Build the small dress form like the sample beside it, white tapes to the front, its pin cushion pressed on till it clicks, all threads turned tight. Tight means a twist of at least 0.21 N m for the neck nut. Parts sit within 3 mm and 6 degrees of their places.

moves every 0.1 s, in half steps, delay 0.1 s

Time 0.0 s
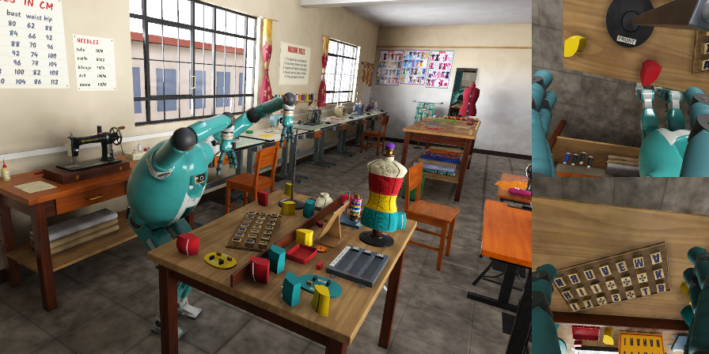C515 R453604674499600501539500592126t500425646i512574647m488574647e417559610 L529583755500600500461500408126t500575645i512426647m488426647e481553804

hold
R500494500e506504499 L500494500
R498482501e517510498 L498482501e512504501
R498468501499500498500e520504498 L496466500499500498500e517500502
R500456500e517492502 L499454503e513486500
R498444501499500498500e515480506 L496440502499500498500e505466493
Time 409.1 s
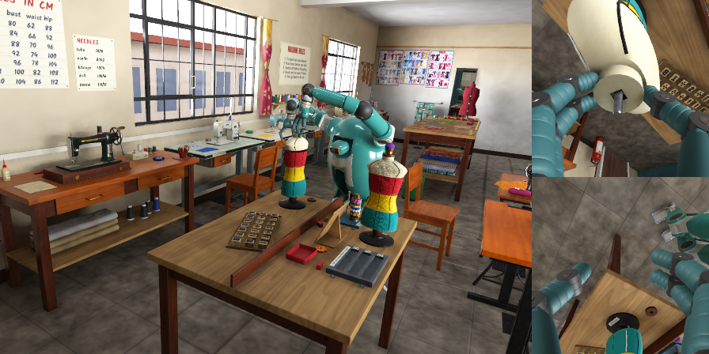C515 R540598857500600500600500506060t500461646i512538646m488538647e556543930 L543569741484599497532503405040t500529645i512471647m488472647e622531724

L500510500
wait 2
L500500500t500486496i500511497m500511497
Lt500499500i500501500m500501500
Lt500501500i500499500m500499500
Lt500503500i500498500m500498500
Lt500503500i500497500m500497500
Lt500506500i500494500m500494500
hold
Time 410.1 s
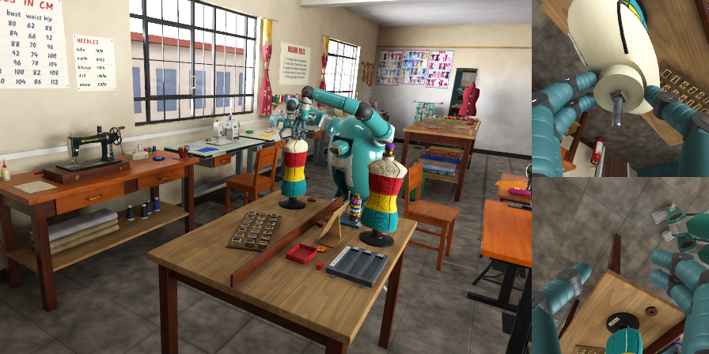C515 R540598857500600500600500506060t500461646i512538646m488538647e556543930 L543571741484599497532503405046t500532645i512469647m488469647e622532722

hold
hold
hold
L500490500
L500470500
L501450503
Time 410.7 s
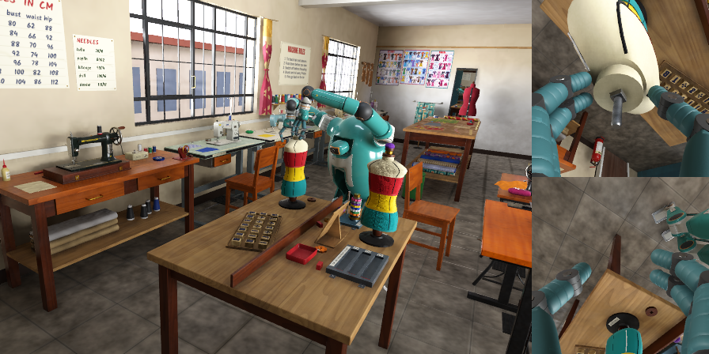C515 R540598857500600500600500506060t500461646i512538646m488538647e556543930 L543571741484599497532503405056t500537645i512464647m488464647e622532723

L501438503
L508438506t500504500i500496500m500496500e502470523
L524446511e511468512
L550458526499498497500t500504500e532470495
L579470544
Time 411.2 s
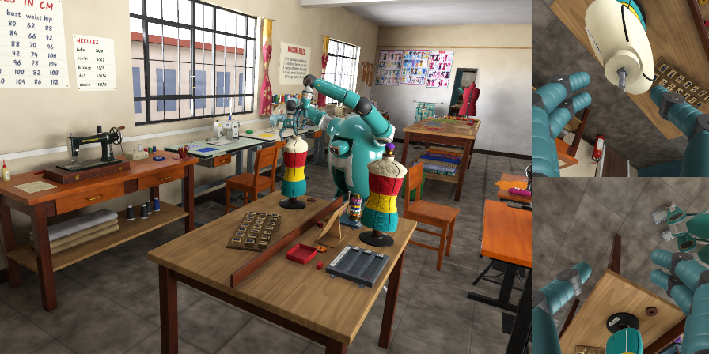C515 R540598857500600500600500506060t500461646i512538646m488538647e556542930 L545556742484599498532503405061t500540645i512461647m488461647e622525727

L596494555501498496500
L596526557502496494500
L579566548502496494500e542510463
L553600536502496494500e523526465
L529620525503496492500e505536472
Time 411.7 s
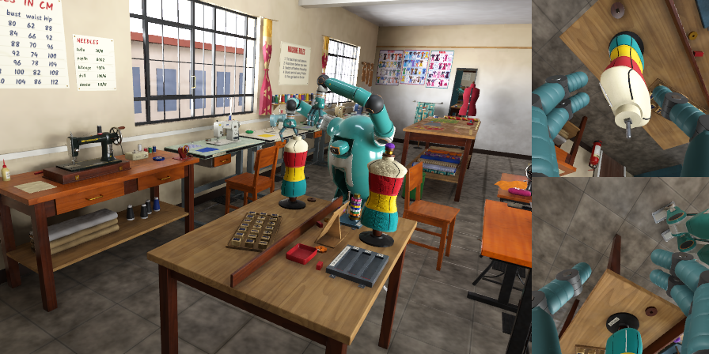C515 R540598857500600500600500506060t500461646i512538646m488538647e556542930 L567559756487599497535502406064t500541645i512460647m488460647e635522719

L513628516503496492500e490546476
L505624511503496495500e485548480
L503628509503498495500e480552484
L503630509501498496500e476554486
L501626510499498497500e474554492
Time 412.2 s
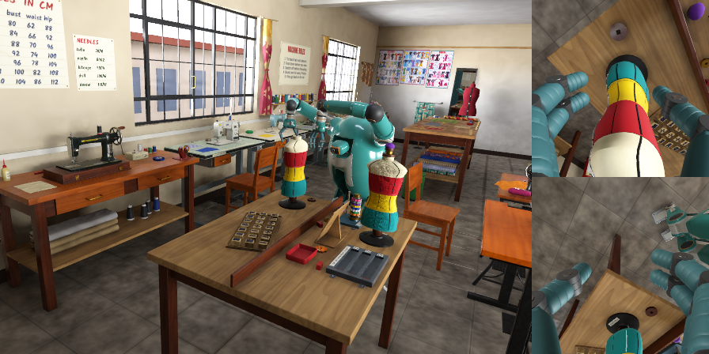C515 R540598857500600500600500506060t500461646i512538646m488538647e555542930 L572593760493600499538501408064t500541645i512460647m488460647e633534713

L502628508501498496500e471560493
L501624510502498497500e473558497
L503628509503496495500
L502624508502496497500
L502622508
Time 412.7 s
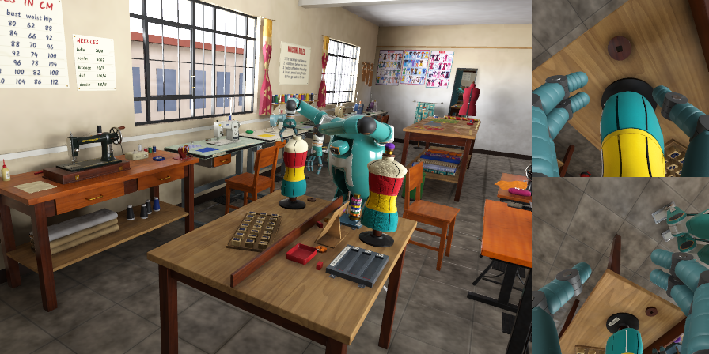C515 R540598857500600500600500506060t500461646i512538646m488538647e556542930 L573627763497600499540501409064t500541645i512460647m488460647e625551712

L502614508499498497500
L502592508499498497500e481552511
L501568506501498498500e486536510
L501538503
L502516501
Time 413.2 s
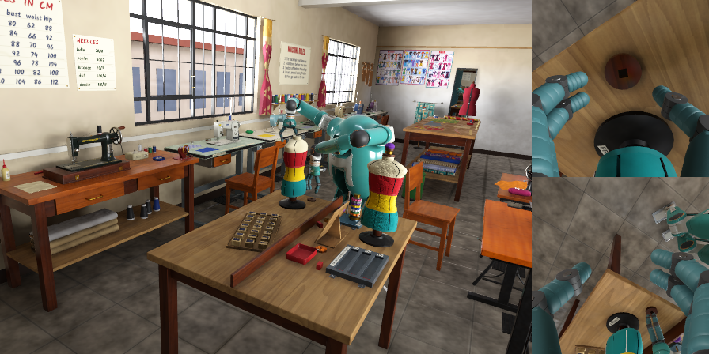C515 R540598857500600500600500506060t500461646i512538646m488538647e556542930 L573655765500600500542500409064t500541645i512460647m488460647e619567714

L500502500
hold
hold
L499512497
L499524494
L501530496501500498500
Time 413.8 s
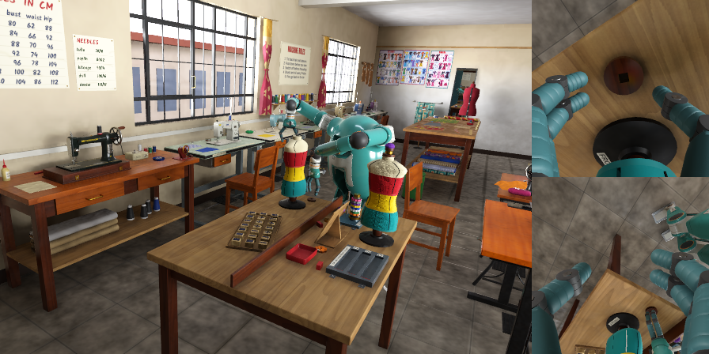C515 R540598857500600500600500506060t500461646i512538646m488538647e556542930 L573658765500600500542500409064t500541645i512460647m488460647e619569714

L499530497
L501530498
L501526498
L500514500
hold
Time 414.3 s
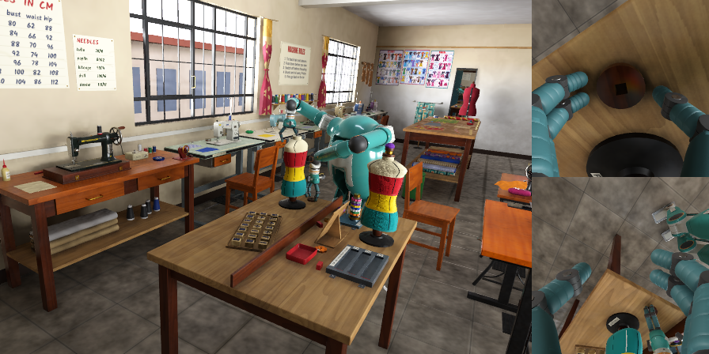C515 R540598857500600500600500506060t500461646i512538646m488538647e556542930 L574666764501600500542500409064t500541645i512460647m488460647e618574715

hold
hold
L500502500
L500504500499498502500
L500506500
hold
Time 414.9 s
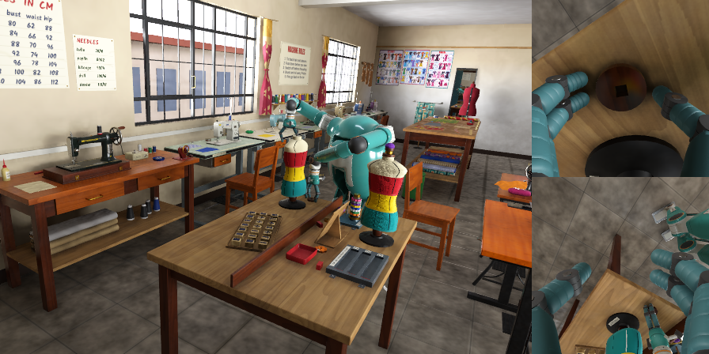C515 R540598857500600500600500506060t500461646i512538646m488538647e556542930 L573667764500600500543500410064t500541645i512460647m488460647e618575715

L500504500
hold
Lt500491500i500508500m500508500
Lt500488500i500512500m500512500
Lt500488500i500512500m500512500
Li500507500m500507500
Lt500496499i500502499m500502499
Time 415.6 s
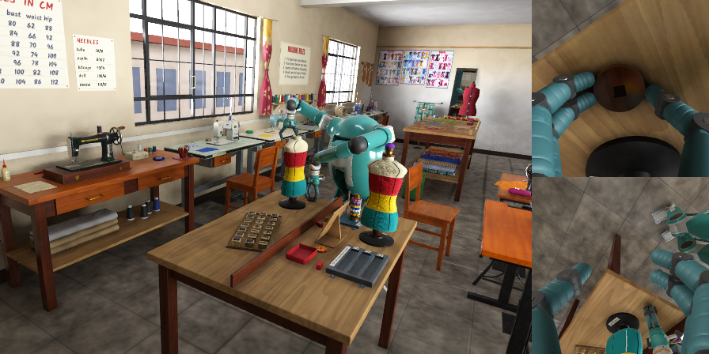C515 R540598857500600500600500506060t500461646i512538646m488538647e556542930 L573667764499600500543501410047t500533646i512468647m488469647e618575715

Lt500492498i500505499m500505499
L500502500t500489497i500508498m500508498
hold
L501502498t500489497i500509498m500509498
Lt500489498
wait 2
L500490500
L502474501
